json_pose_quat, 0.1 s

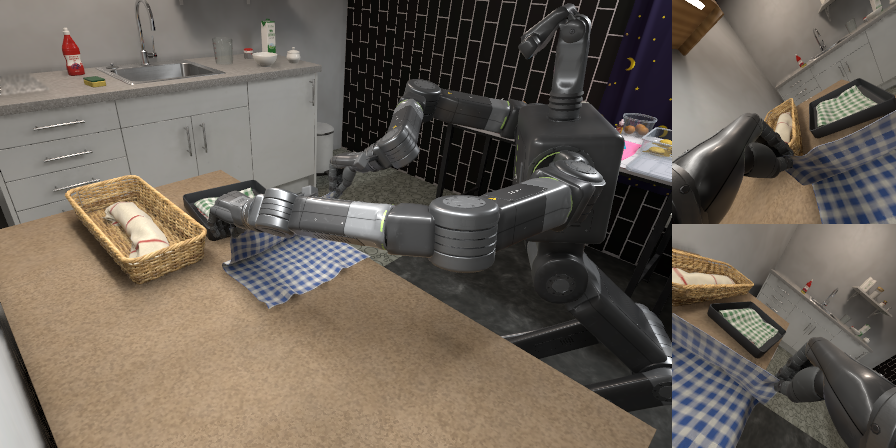R 542 89 128, 30 -7 -95, 85 -42 30, 0, tips 14 39 125, 21 49 125, 4 47 125, -13 47 122, -28 49 110. L 697 338 128, 38 -29 -88, -80 38 -47, 0, tips 12 -39 125, 20 -50 126, 4 -48 126, -13 -47 122, -28 -49 109. Base. Camera 298 1053 603, 21 -84 -50, -97 -26 4
{"right": {"position": [0.542, 0.089, 0.128], "rotation": [0.112, 0.837, 0.524, 0.111], "gripper": 0.000, "thumb": [0.014, 0.039, 0.125], "index": [0.021, 0.049, 0.125], "middle": [0.004, 0.047, 0.125], "ring": [-0.013, 0.047, 0.122], "little": [-0.028, 0.049, 0.110]}, "left": {"position": [0.697, 0.338, 0.128], "rotation": [0.089, -0.508, 0.825, -0.231], "gripper": 0.000, "thumb": [0.012, -0.039, 0.125], "index": [0.020, -0.050, 0.126], "middle": [0.004, -0.048, 0.126], "ring": [-0.013, -0.047, 0.122], "little": [-0.028, -0.049, 0.109]}, "base": [0.000, 0.000, 0.000]}

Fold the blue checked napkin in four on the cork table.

{"right": {"position": [0.526, 0.100, 0.114], "rotation": [0.125, 0.830, 0.529, 0.121], "thumb": [0.017, 0.057, 0.119], "index": [0.020, 0.039, 0.122], "middle": [0.005, 0.043, 0.123]}, "left": {"position": [0.681, 0.349, 0.113], "rotation": [0.096, -0.505, 0.823, -0.242], "thumb": [0.016, -0.058, 0.119], "index": [0.020, -0.039, 0.122], "middle": [0.004, -0.043, 0.124]}}
